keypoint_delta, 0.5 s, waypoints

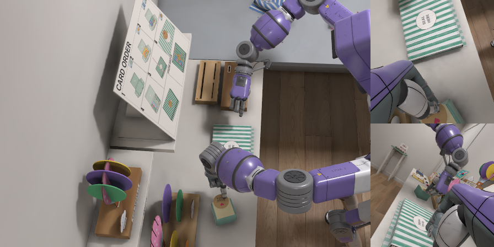R 67 1502 985, -12 89 -43, -25 -45 -86, 0, tips 21 44 80, 17 48 124, 6 44 74, -10 40 66. L -7 1533 685, 15 80 -58, 20 -60 -78, 0, tips 15 -42 124, 17 -52 125, 6 -45 63, -10 -43 56. Base. Camera 1596, -7 84 53, 100 9 0

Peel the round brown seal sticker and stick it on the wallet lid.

R500500500t500500500i500500500m500500500r500500500 L507480475490528537489521541t501490496i502509497m500500500r500501501 B500500500
